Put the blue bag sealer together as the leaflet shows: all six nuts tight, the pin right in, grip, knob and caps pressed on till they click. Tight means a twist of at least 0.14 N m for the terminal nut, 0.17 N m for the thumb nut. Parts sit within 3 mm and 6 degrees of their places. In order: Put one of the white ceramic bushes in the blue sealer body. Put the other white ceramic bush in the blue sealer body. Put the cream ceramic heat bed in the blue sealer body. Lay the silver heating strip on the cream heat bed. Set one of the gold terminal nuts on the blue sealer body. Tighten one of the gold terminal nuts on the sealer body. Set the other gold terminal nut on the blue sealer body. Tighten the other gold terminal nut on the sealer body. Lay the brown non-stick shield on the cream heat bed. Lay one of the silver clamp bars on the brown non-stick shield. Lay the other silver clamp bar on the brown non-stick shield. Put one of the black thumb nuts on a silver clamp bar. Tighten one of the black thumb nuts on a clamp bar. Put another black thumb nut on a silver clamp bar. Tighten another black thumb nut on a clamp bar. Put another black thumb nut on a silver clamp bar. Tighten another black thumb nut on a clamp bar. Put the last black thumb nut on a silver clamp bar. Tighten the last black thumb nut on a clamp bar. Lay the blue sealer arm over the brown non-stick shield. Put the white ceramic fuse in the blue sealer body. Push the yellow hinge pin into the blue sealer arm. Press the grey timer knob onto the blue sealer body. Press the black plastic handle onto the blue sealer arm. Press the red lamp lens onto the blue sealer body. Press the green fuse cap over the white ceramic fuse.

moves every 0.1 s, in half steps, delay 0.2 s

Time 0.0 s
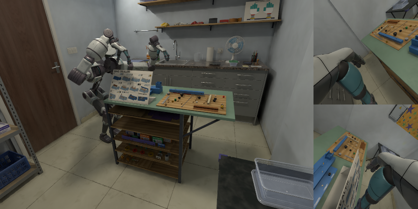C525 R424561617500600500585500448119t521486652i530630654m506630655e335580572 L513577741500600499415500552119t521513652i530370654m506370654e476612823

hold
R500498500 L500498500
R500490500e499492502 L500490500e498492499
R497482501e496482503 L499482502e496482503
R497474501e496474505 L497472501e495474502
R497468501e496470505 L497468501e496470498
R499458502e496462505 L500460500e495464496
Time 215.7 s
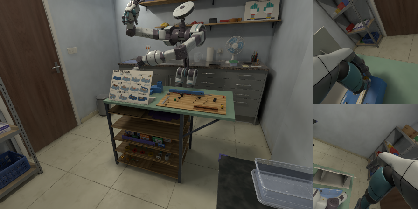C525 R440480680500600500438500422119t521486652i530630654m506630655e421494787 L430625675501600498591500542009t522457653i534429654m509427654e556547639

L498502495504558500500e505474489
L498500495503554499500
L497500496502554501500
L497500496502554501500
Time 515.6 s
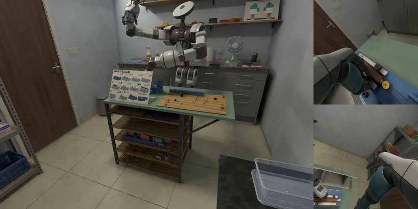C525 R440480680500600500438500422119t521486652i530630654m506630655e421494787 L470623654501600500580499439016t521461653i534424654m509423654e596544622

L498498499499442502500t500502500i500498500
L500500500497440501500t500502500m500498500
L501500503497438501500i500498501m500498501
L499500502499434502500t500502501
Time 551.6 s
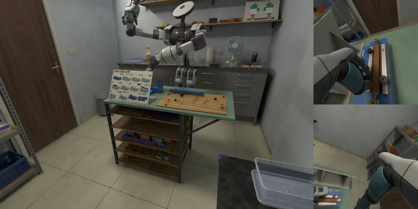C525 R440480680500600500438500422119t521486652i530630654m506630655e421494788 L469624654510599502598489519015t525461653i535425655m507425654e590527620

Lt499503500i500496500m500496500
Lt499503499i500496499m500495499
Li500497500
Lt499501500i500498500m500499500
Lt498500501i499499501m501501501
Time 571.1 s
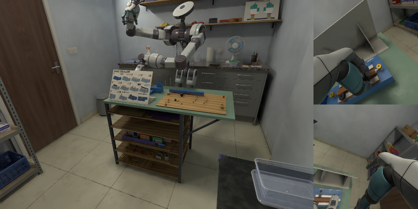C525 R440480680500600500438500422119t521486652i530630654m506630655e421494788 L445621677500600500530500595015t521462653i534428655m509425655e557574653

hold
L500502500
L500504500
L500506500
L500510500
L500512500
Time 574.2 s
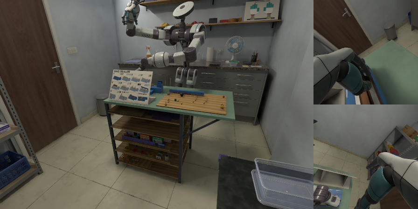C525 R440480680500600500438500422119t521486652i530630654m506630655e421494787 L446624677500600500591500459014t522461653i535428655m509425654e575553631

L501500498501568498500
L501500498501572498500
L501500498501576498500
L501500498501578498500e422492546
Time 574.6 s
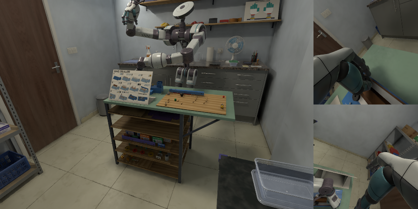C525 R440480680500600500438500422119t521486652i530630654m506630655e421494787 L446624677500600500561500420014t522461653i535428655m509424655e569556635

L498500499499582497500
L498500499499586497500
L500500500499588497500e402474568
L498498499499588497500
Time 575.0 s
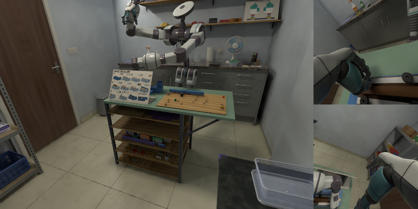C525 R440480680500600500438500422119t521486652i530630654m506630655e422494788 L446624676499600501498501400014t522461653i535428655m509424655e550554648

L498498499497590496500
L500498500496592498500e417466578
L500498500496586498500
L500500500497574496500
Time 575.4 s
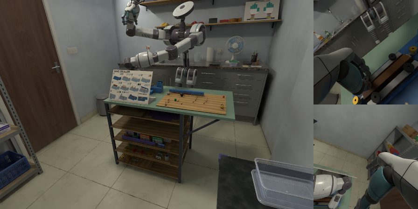C525 R440480680500600500438500422119t521486652i530630654m506630655e421494787 L446624676499600502443501418014t522461653i535428655m509424655e536550659

L500500500497544496500
L500500500496516498500
hold
hold
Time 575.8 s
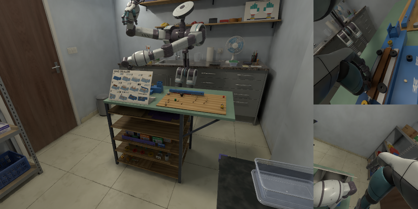C525 R440480680500600500438500422119t521486652i530630654m506630655e422494788 L445624676501600502414501449014t522461653i535429654m509425655e526546670

L500498500498480499500t500491498i499503499m499505498
L498498499498458499500t500497500i500501500m500502500e517504475
L498496499500434500500t501500500i500499500m501500500
L499496497499416502500t501501500m500499500
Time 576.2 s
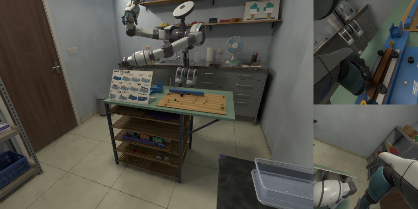C525 R440480680500600500438500422119t521486652i530630654m506630655e422494788 L445624676501600500419501441015t521462653i535429655m509424655e526546670

L501496498501400503500i500500499e586528415
L501496498501392503500t500502500i500500499m500500499
L501498498501390503500t500504500i499498500m500498499e616530410
L502500501503392504500i499497500m500498499
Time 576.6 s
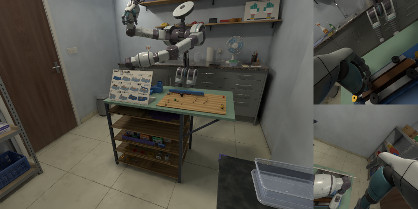C525 R440480680500600500438500422119t521486652i530630654m506630655e421494787 L445623676501600499471499404018t522462653i536426655m509422655e537550657

L502500501503400504500t500501500m500498499e610520429
L500500500502408505500m500499500e593496437
L500498500502418505500e577478448
L502498501502426505500t500499500i500499500
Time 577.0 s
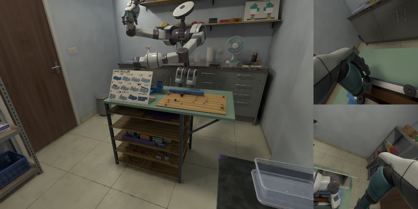C525 R440480680500600500438500422119t521486652i530630654m506630655e421494788 L446624676502600499544498410024t522466653i535423655m509419654e559555641

L502498501502432505500e544472468
L501502503501438503500e528460471
L500500500501442503500i499498500
L498498499500442504500
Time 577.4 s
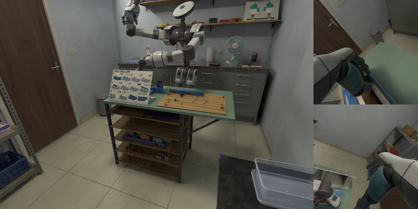C525 R440480680500600500438500422119t521486652i530630654m506630655e421494788 L446623676501600500584499446024t522465653i535422655m509419654e571549632

L500500500499442502500
L502500501499440502500e505514504
L500500500497434501500
L499498502497426501500
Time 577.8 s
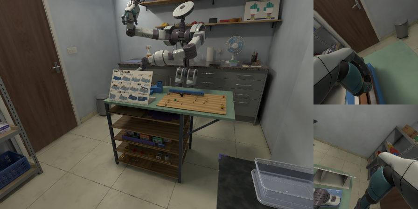C525 R440480680500600500438500422119t521486652i530630654m506630655e421494787 L446624676501600501599499486025t522465653i534420655m509419654e574545629

L500502504497416501500e475550528
L498502504497402501500
L498500504496392500500e433548554
L499502506496390498500
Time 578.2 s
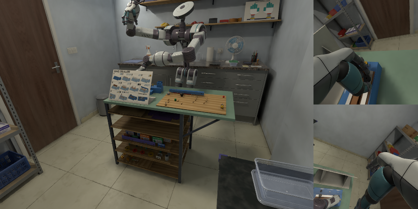C525 R440480680500600500438500422119t521486652i530630654m506630655e421494787 L446624676500600502590499543025t522465653i534420655m509419654e573553633

L497500505495394497500e416542575
L498504504495406497500
L498502504495428497500
L501504503495462496500e463512535
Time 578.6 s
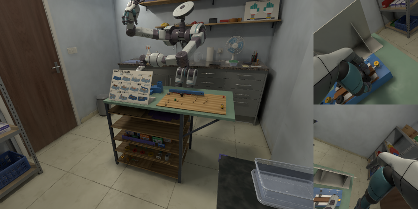C525 R440480680500600500438500422119t521486652i530630654m506630655e421494787 L446624677499600502534498594025t522465653i534420655m509419654e559564645

L502500501497488496500
L501500498
hold
hold
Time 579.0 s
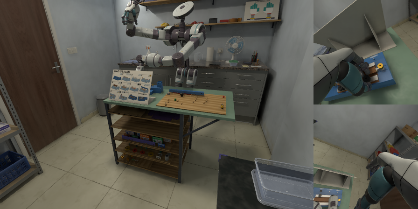C525 R440480680500600500438500422119t521486652i530630654m506630655e421494787 L446624677500600501509499600025t522465653i534420655m509419654e551568653

hold
L499500502
L499500502
hold
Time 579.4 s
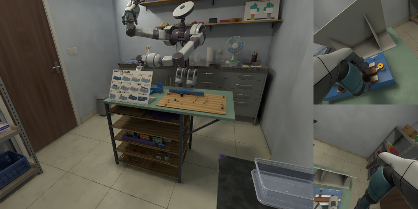C525 R440480680500600500438500422119t521486652i530630654m506630655e421494787 L446624677500600500510500600025t522465653i534420655m509419654e551568653

hold
Lt500497500i500503500m500503500
Lt500495500i500506500m500505500
Lt499495500m500505500
Lt499495500i500501500m500501500
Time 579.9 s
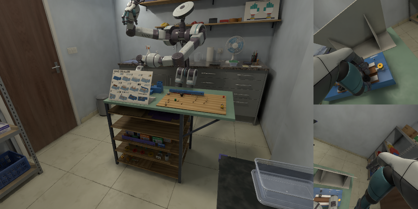C525 R440480680500600500438500422119t521486652i530630654m506630655e421494787 L446624677500600500510500600022t522463653i534421655m509421655e551568654

Lt500497499i499503499m500502499
Lt501492497i499505498m500504498
Lt501487496i498508498m499507497
Lm499507497
L500500500500504500500i499508498
L498500499500518500500t502487496
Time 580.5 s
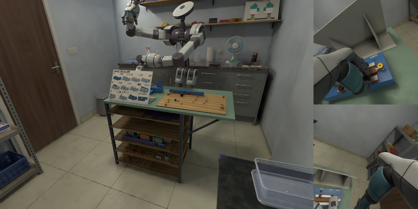C525 R440480680500600500438500422119t521486652i530630654m506630655e421494787 L446624677500600500510500600016t522460653i534424655m509423654e551568654

L498500499500536500500
L501500498500558500500e543474454
L501498498502576501500
L501498498502592501500e568458433
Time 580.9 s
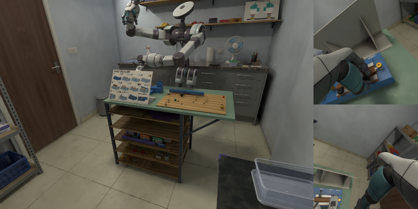C525 R440480680500600500438500422119t521486652i530630654m506630655e421494787 L445624677501600500523500597015t521460653i534425655m508424654e553566651

L499498497502598501500
L500498496502598501500e565456445
L498498495504592502500
L498498495504580502500
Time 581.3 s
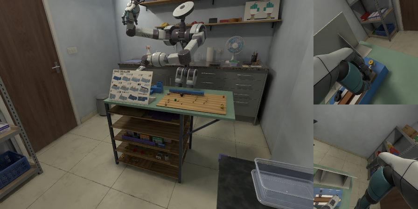C525 R440480680500600500438500422119t521486652i530630654m506630655e421494787 L446624677501600498582500558015t522460653i534425655m508424654e569556636

L497500496504570500500e523458476
L497500496504562500500
L497498496504558500500
L497500496503556499500
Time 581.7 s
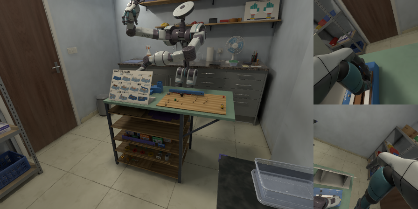C525 R440480680500600500438500422119t521486652i530630654m506630655e421494788 L446624677501600498600499509015t522460653i534425655m508425654e574549631

L497498496502554501500
L498498499502554501500
L498500499503556499500t499486496m500504499
L498500499503558499500
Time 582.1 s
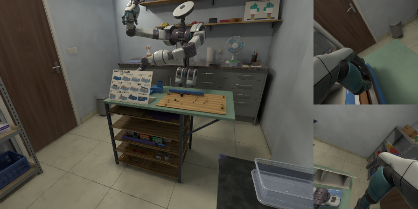C525 R440480680500600500438500422119t521486652i530630654m506630655e421494788 L446624677500600499595499468015t523460653i534425655m508425654e573543629

L498500499503560499500
L498500499501566498500
L496500498501570498500e447520534
L496500500501574498500
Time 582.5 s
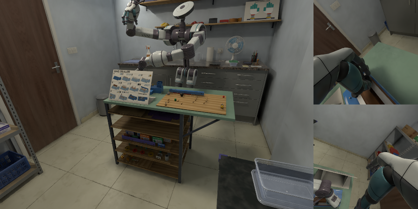C525 R440480680500600500438500422119t521486652i530630654m506630655e421494788 L446624676499600499573500432015t522460653i534425655m508424654e570547632

L497500501499578497500
L497498501500582496500
L497498501500586496500e405484567
L497498501499588497500
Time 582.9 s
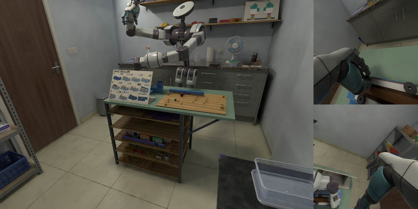C525 R440480680500600500438500422119t521486652i530630654m506630655e421494787 L445624676499600500527500404015t522459653i534424655m508424654e558551640

L497498501499590497500
L497496501497592496500e406474587
L497496501497592496500t500488497i498508497
L497498501497584496500
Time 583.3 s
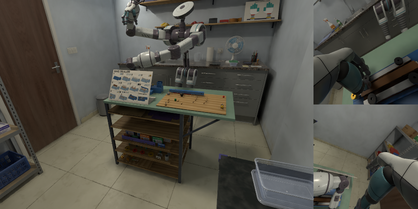C525 R440480680500600500438500422119t521486652i530630654m506630655e421494787 L445624676498600501464500407015t522459653i534424655m508424654e539548655

L499498502497570496500e452478557
L499498502496542498500
hold
hold
